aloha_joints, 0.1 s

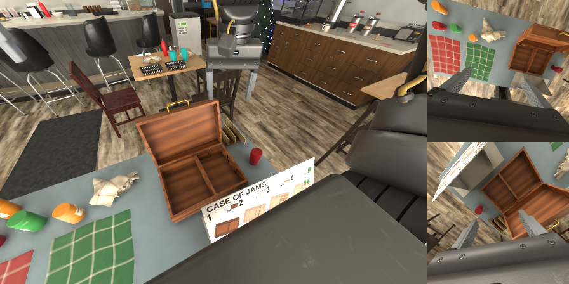R joints 151 29 -119 116 -71 49 -161, 413 -222 470, 0 0 -100, 45 89 0, 88. L joints 157 3 -144 74 -84 74 129, 488 200 596, 0 0 -100, 0 -100 0, 110. Torso joints 778. Base. Head -26 49. Camera 120 -34 671, 60 -29 -75, -43 -90 0
[2.739, 0.054, -2.517, 1.297, -1.464, 1.297, 2.254, 1.00, 2.639, 0.508, -2.080, 2.032, -1.235, 0.848, -2.814, 0.80, 0.778, 0.000, 0.000, 0.000, -0.449, 0.849]

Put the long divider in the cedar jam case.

[2.739, 0.050, -2.522, 1.293, -1.463, 1.301, 2.250, 1.00, 2.626, 0.534, -2.149, 1.985, -1.261, 0.817, -2.772, 0.75, 0.778, 0.000, 0.000, 0.000, -0.448, 0.849]
